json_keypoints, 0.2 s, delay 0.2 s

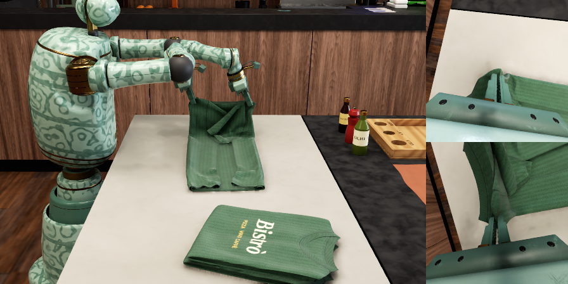R 466 78 153, 31 17 -93, -11 -97 -21, 6. L 690 36 151, 43 15 -89, -10 -97 -21, 4. Base. Camera 339 -1866 728, 10 93 -36, 99 -11 0
{"right": {"points": [428.0, 57.2, 265.2, 467.0, 90.4, 155.8, 464.2, 65.0, 150.3]}, "left": {"points": [638.9, 18.1, 258.3, 688.9, 24.4, 148.7, 691.3, 47.6, 153.8]}, "base": [0.0, 0.0, 0.000]}

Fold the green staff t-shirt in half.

{"right": {"points": [428.3, 55.5, 265.0, 467.2, 88.4, 155.7, 464.6, 64.2, 150.3]}, "left": {"points": [639.3, 16.5, 258.0, 689.3, 23.1, 148.5, 691.8, 46.3, 153.6]}, "base": [-9.1, -87.7, 0.001]}
